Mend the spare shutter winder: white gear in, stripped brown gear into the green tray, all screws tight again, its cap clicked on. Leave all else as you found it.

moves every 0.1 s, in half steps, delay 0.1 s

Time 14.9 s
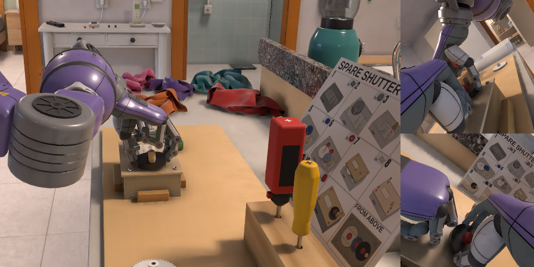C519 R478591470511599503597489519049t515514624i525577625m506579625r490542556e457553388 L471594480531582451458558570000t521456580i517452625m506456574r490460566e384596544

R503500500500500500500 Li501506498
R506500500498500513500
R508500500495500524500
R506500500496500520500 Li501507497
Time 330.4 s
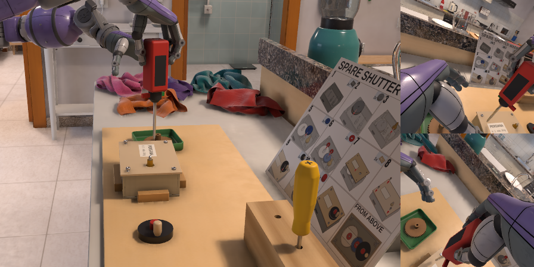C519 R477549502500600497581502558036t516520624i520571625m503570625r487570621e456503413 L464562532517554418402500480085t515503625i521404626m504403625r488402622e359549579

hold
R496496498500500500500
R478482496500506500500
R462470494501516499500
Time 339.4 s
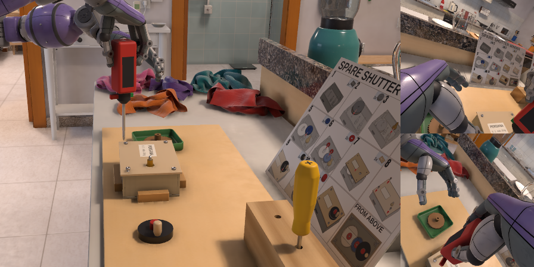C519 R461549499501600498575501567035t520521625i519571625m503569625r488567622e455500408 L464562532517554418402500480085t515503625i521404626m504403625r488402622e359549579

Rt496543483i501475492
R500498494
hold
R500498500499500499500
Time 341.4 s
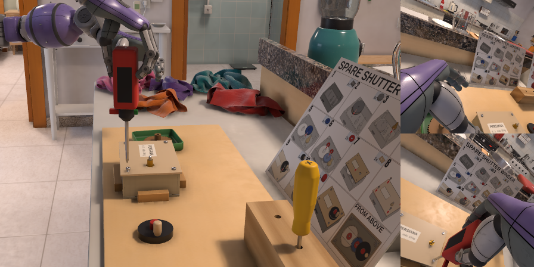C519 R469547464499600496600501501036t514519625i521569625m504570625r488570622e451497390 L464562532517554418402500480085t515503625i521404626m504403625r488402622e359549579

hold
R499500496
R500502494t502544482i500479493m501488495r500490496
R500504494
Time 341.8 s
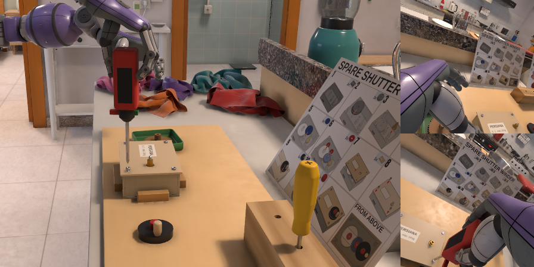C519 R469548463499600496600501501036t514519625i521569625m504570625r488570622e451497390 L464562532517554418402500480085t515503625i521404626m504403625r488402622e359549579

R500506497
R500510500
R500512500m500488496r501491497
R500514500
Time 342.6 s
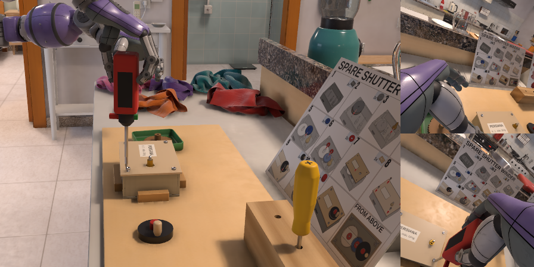C519 R469550463500600496600500502036t514519624i522569625m504570625r488570621e452499389 L464562532517554418402500480085t515503625i521404626m504403625r488402622e359549579

hold
hold
hold
Rt503544483i499480494m500489497r500492497
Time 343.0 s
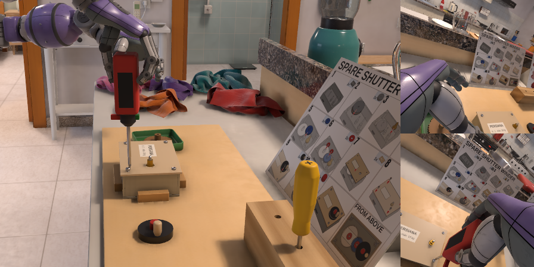C519 R469550463500600496600500502036t514519624i522569625m504570625r488570621e452499389 L464562532517554418402500480085t515503625i521404626m504403625r488402622e359549579

hold
hold
hold
hold
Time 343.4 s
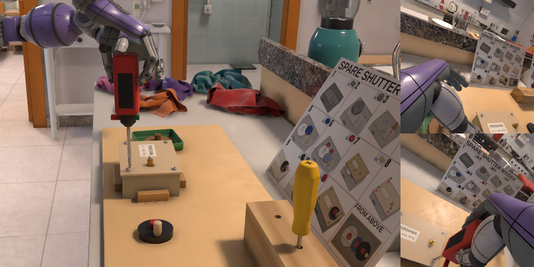C519 R469550463500600496600500502036t514519624i521569625m504570625r488570620e452499389 L464562532517554418402500480085t515503625i521404626m504403625r488402622e359549579

hold
R501504499
R501494499
R500484500
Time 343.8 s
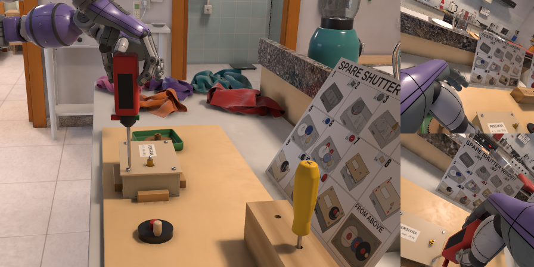C519 R469550463500600496600500502036t514519624i521569625m504570625r488570620e452499389 L464562532517554418402500480085t515503625i521404626m504403625r488402622e359549579

R499478501t504544483m500488496r500492498
R497484500
R500492500
hold
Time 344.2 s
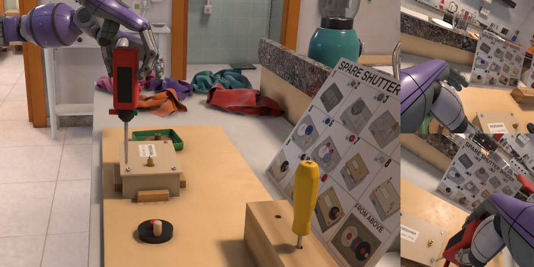C519 R469547463499600495600501502036t515519624i521570625m504570625r487570620e451498389 L464562532517554418402500480085t515503625i521404626m504403625r488402622e359549579

hold
R499500501503500500500
R498502504506498497500
hold
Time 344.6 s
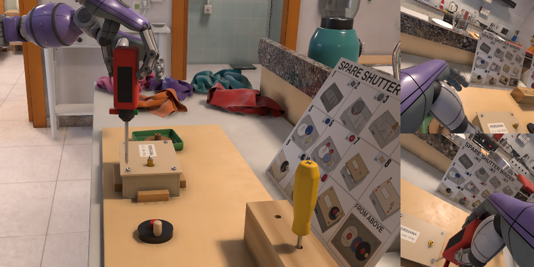C519 R469547463500600497600501502036t515519624i521570625m504570625r487570620e451498389 L464562532517554418402500480085t515503625i521404626m504403625r488402622e359549579

hold
hold
R500502500
R500506500
R500510500
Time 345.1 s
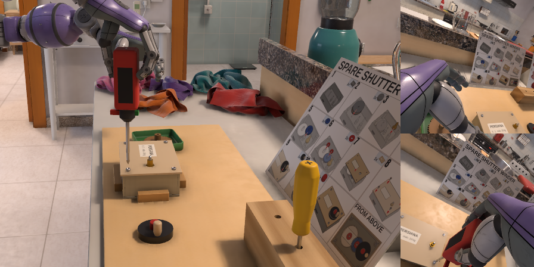C519 R469548464501600498600499502036t515519624i521570625m504570625r487570620e451498388 L464562532517554418402500480085t515503625i521404626m504403625r488402622e359549579

R500512500
R500514500
R499514499
R499510499
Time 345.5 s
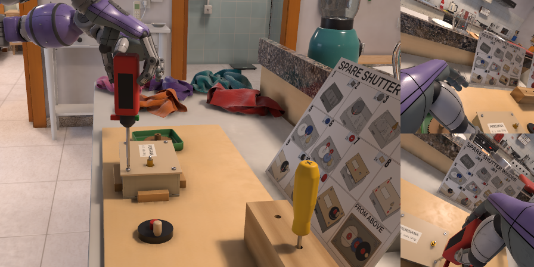C519 R469550464501600498600499502036t515519624i521570625m504570625r487570620e452500389 L464562532517554418402500480085t515503625i521404626m504403625r488402622e359549579

hold
hold
hold
hold
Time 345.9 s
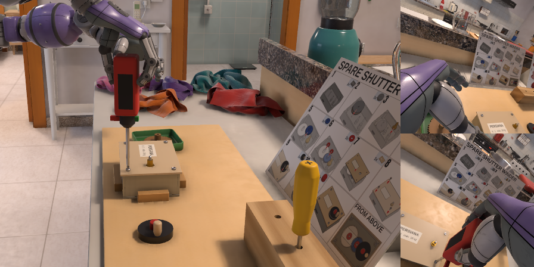C519 R469551464501600498600499502036t515519624i521570625m504570625r487570620e452500388 L464562532517554418402500480085t515503625i521404626m504403625r488402622e359549579

hold
hold
hold
hold
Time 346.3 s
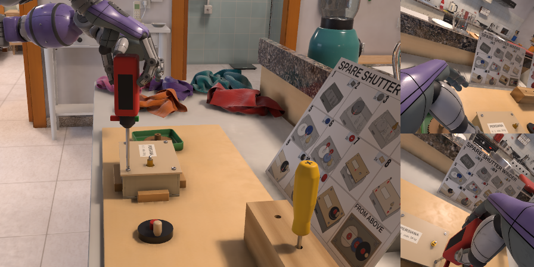C519 R469551464501600498600499502036t515519624i521570625m504570625r487570620e452500388 L464562532517554418402500480085t515503625i521404626m504403625r488402622e359549579

hold
hold
hold
hold
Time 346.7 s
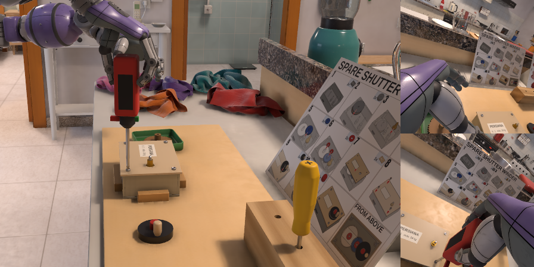C519 R469551464501600498600499502036t515519624i521570625m504570625r487570620e452500388 L464562532517554418402500480085t515503625i521404626m504403625r488402622e359549579

hold
hold
hold
hold
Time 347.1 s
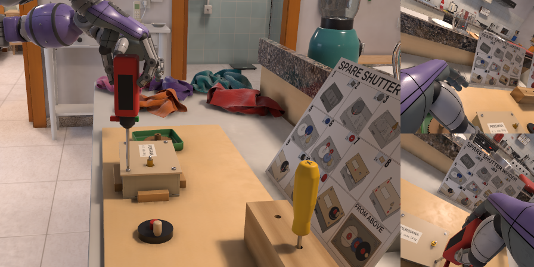C519 R469551464501600498600499502036t515519624i521570625m504570625r487570620e452500388 L464562532517554418402500480085t515503625i521404626m504403625r488402622e359549579

hold
R500508500
R500510500
hold
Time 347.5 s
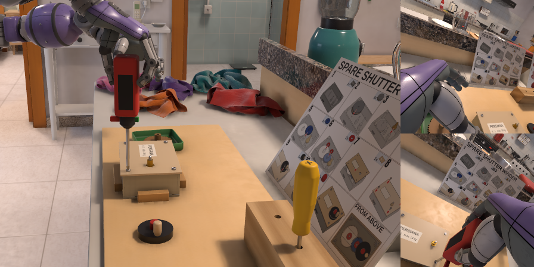C519 R469551464501600498600499502036t515519624i521570625m504570625r487570620e452500388 L464562532517554418402500480085t515503625i521404626m504403625r488402622e359549579

R499510499
R499512499
hold
R500512497
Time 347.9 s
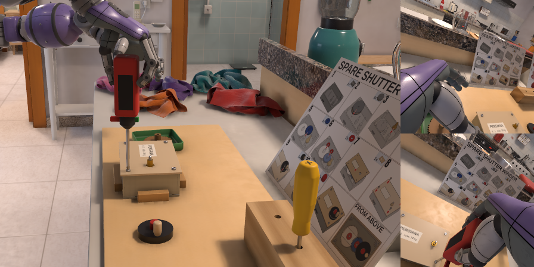C519 R469551464501600498600499502036t515519624i521570625m504570625r487570620e452500389 L464562532517554418402500480085t515503625i521404626m504403625r488402622e359549579

hold
hold
hold
hold
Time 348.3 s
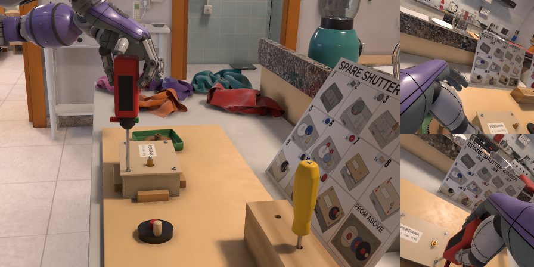C519 R469551464501600498600499503036t514519624i521569625m504570625r487570620e452500388 L464562532517554418402500480085t515503625i521404626m504403625r488402622e359549579

hold
hold
Rt511544484r501490497
Rt515544484i498483494m500486496
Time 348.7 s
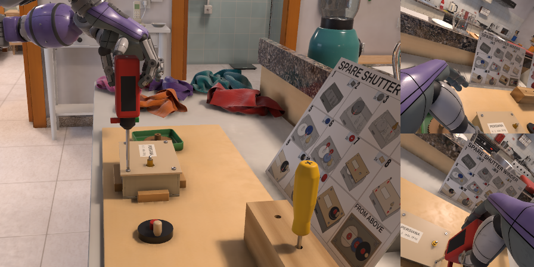C519 R469551464501600498600499504036t506519624i522567625m504571625r487573621e452500388 L464562532517554418402500480085t515503625i521404626m504403625r488402622e359549579

R502510496t520545484i498485495
Rt522546483i498487496r500489497
Rt523546483m499487496
Rt524546482i499486495
Rt525547482
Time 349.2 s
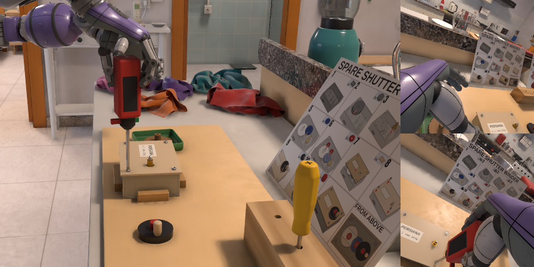C519 R469551464501600498600499505035t503518623i521565625m505571625r487574621e452500388 L464562532517554418402500480085t515503625i521404626m504403625r488402622e359549579

R500512497
hold
R501512499
R501514499
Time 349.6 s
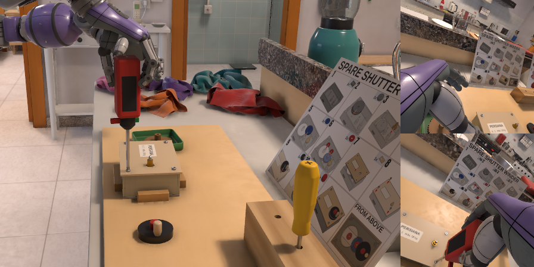C519 R469551464501600498600499505036t507518624i522567625m505571625r487573620e452500388 L464562532517554418402500480085t515503625i521404626m504403625r488402622e359549579

Rt522546482i498483495m499486496
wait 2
R500508497500494500500
R499502499500482500500
R499500499500478500500e494504478
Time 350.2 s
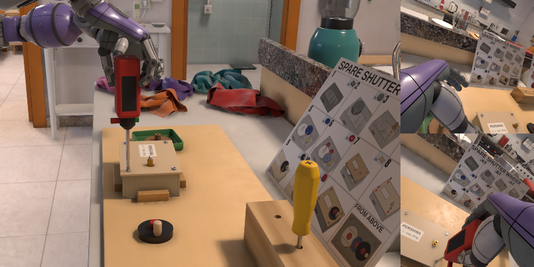C519 R469551464501600499599499510036t510519624i521568625m505571625r487572620e452501387 L464562532517554418402500480085t515503625i521404626m504403625r488402622e359549579

R499500501500476500500t519546481i499481494
R499498501500476500500
R499498501500476500500i499478492r501492497
R499496501500476500500t511544481
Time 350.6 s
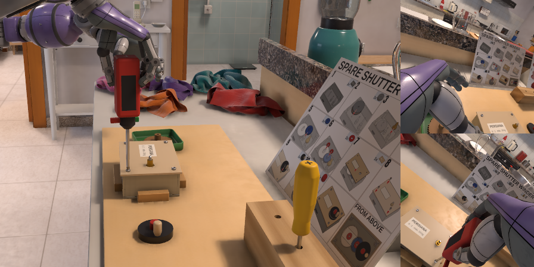C519 R469551464501600499595500533036t520520625i521570626m504570625r487569619e451503380 L464562532517554418402500480085t515503625i521404626m504403625r488402622e359549579

R497496500500476500500
R497496500500478500500t506543483i499475492r501494498
R497496500500482500500t503542483
R497496500500486500500t500541484r501495499
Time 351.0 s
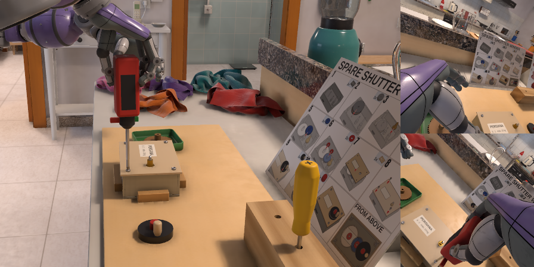C519 R468551464501600499588500548034t525522624i521572626m504569625r487566619e450506377 L464562532517554418402500480085t515503625i521404626m504403625r488402622e359549579

R497496500500486500500
R497496500500488500500t497541484i500473491
R499496499500492500500t496541484r501495499
R500498500500494500500t495541484
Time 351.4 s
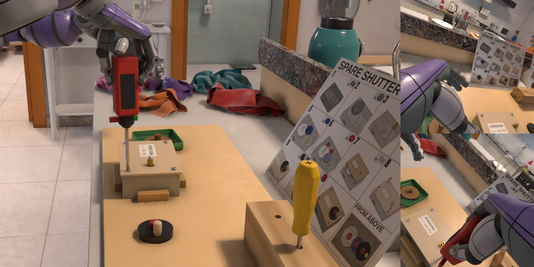C519 R468551464502600499583499556034t526521624i521572626m504569625r487565619e450507374 L464562532517554418402500480085t515503625i521404626m504403625r488402622e359549579

R500498500t494541484
R500496500
R500492500501504501500t494542483i499474491r501494498e496488501
R503490500501512501500
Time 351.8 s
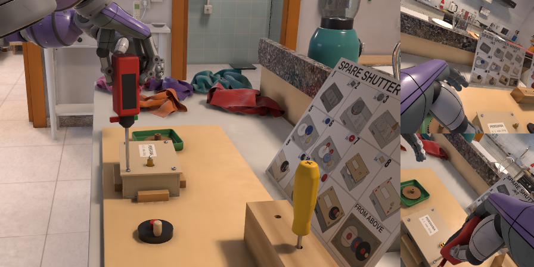C519 R468550464502600499582499557035t524521625i521571626m504569625r487565620e449508374 L464562532517554418402500480085t515503625i521404626m504403625r488402622e359549579

R507492502500520500500t493542483
R525494507499526499500
R539494508500528500500
R529496506500518500500t494542483i499475492
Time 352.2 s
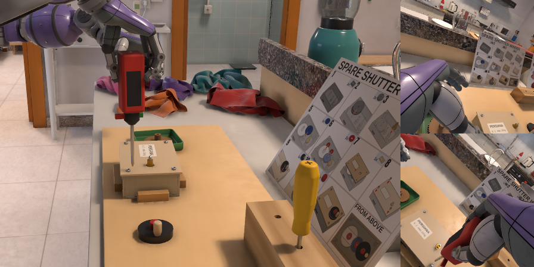C519 R472549464501600499590499544035t520520625i521571625m504570626r487567620e450505377 L464562532517554418402500480085t515503625i521404626m504403625r488402622e359549579

R511498501
R501498499499502499500
hold
hold
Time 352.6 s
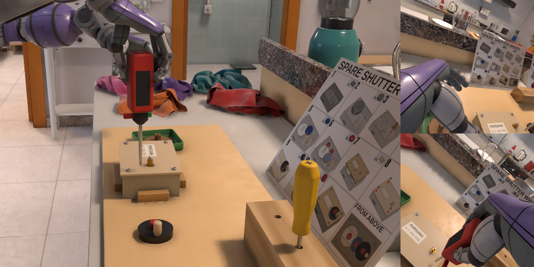C519 R474549465502600499592499538036t517520625i520570625m504570626r486568620e451504380 L464562532517554418402500480085t515503625i521404626m504403625r488402622e359549579

R508480509500506500500 L516494461499502501500e529522496
R516462515500512500500 L531484421499506501500e563546489
R526464525500520500500t497543483i500477492r502491497 L542478397500508500500
R530480533500526500500 L543478399501506499500
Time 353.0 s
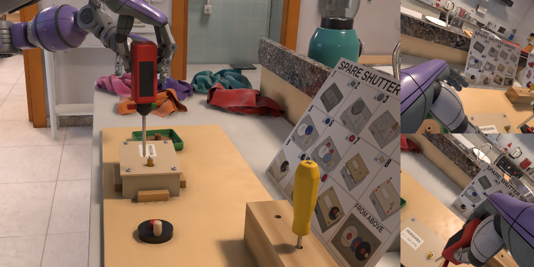C519 R477544467501600499595499533036t516520625i520570625m504570626r486568620e451502382 L469560521514554417401499483085t515503625i521404626m504403625r488402622e366554578

R531484537501530499500 L542478400501506499500
R529486535501530499500 L539478400500506500500
R520490522500520500500 L534482404499504499500
R508496509i499479493r502491497 L527488411499502499500
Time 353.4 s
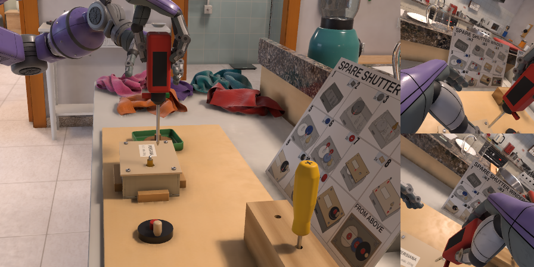C519 R483542474501600499599499512036t514519625i522569625m504571626r486570620e453498394 L477556500510554417401500488085t515503625i521404626m504403625r488402622e386563571

L520494420
L513498431
L508500458
L502500485
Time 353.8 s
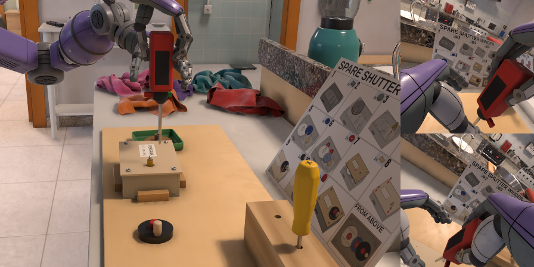C519 R483541475501600499599499511036t513519624i522569625m504571626r487571620e453498397 L482555484510554417401500488085t515503625i521404626m504403625r488402622e401567562

hold
Rt502543484m500486495
L499502499
L502510482500494500500
L505520461500488500500
